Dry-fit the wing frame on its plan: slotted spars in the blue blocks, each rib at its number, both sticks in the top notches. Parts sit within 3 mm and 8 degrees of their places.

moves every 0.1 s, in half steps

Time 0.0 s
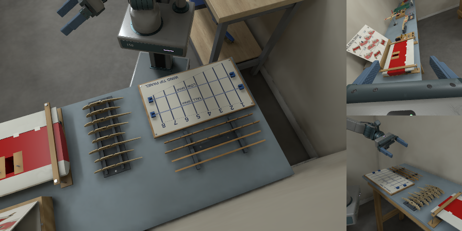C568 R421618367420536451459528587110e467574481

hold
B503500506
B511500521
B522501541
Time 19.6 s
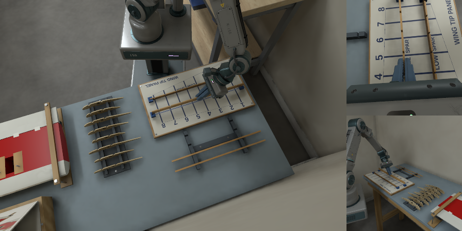C568 R527703349445582482468499595003e519593409

hold
R499502499
R499504499
R499508499
R500508500
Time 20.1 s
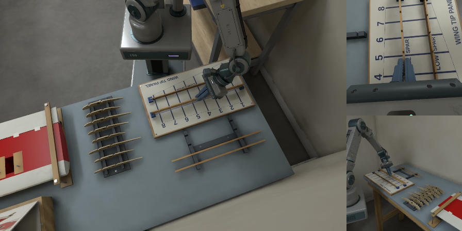C568 R526704349445582482468499595003e519594409

R500510500
R500510500
R500510500
R500510500
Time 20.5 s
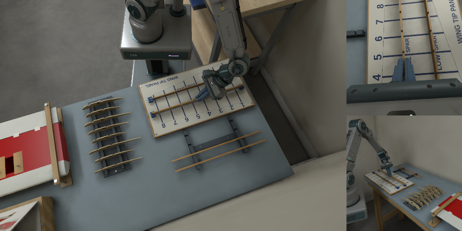C568 R526705349446582482468499595003e520595408

R500508500
R500508500
hold
R500502500
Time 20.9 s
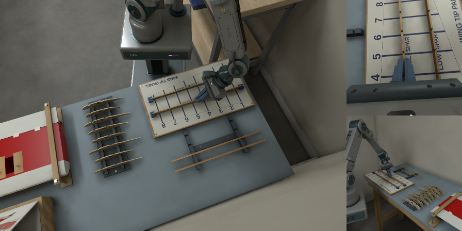C568 R526707349445582482468499595003e521595407

hold
hold
R500500500500500500517
hold
hold
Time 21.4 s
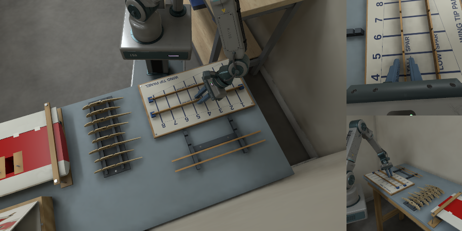C568 R527707349445582482468499595020e521595408

hold
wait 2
R499486501
R497472500
R493458496
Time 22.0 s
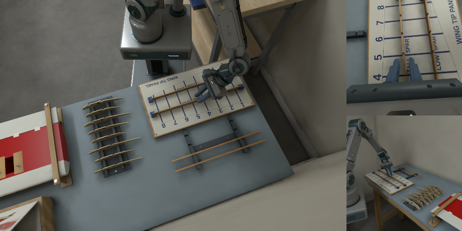C568 R526704349445582482468499595020e520594408

R484454490
R462456479
R438464467
R415474453
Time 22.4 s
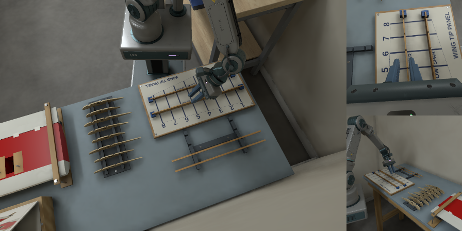C568 R519696345445582482468499595020e513589409

R405482446
R399488443
R399492443e469494480
R398496444e472498478
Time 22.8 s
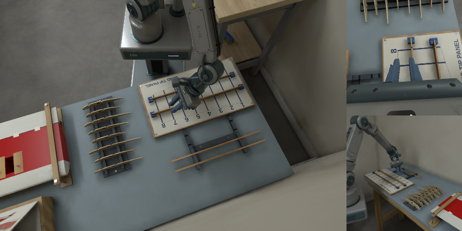C568 R499693333445582482468499595020e505587405

R399498446e472502472
R399500443e470504468
R399500443e470508465
R399500443e469510463
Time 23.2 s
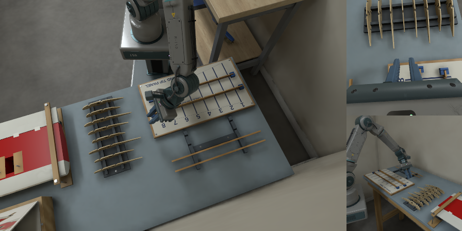C568 R476693320445582482468499595020e499588399

R399498443e467512462
R399498443500498500500
R399500443
R401504444
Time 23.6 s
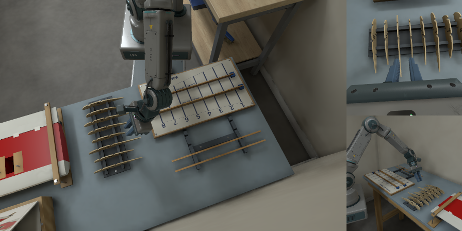C568 R455693309446582482467499595020e492591390

R403506447
R416512454
R433518462
R459522476
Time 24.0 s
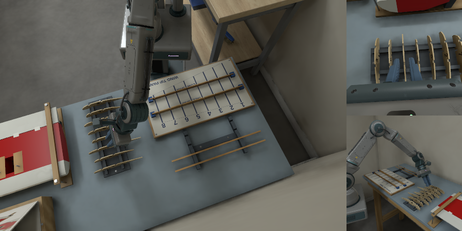C568 R439696300446582482467499595020e484596382

R479520487
R493512496
hold
hold
hold
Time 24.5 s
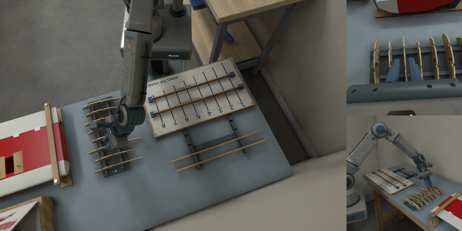C568 R437698299446582482467499594020e483598379

hold
R500514500
R500530500
R500542500
R500542500497502500500
